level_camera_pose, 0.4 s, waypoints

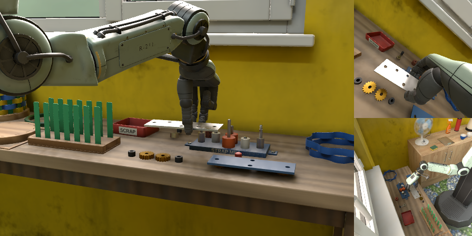R 38 222 890, 0 100 3, 33 -3 94, 49, tips 20 21 149, 31 90 150, 8 90 150, -13 50 69. Camera 304, 0 23 97, 100 0 0
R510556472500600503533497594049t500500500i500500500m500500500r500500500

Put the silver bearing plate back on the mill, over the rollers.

R529548480499600503534497594035t503538489i498480495m499481495r500502499
